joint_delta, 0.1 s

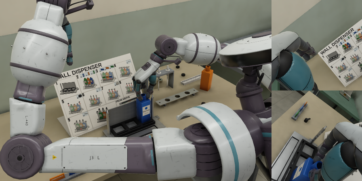R joints 117 29 -74 107 97 -66 -17, 636 117 961, 3 3 -100, -4 100 3, 7, tips 22 38 153, 24 75 154, 9 56 79. L joints 114 66 -24 110 80 -115 30, 597 450 1261, 0 0 -100, -100 0 0, 119, tips 21 14 152, 30 -130 154, 6 -130 154. Torso joints 317. Base. Camera -361 625 1671, 77 -36 -52, -44 -90 -2

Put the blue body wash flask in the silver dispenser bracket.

R495500498501495503499493t502512497i501488496m500500500 B500500500
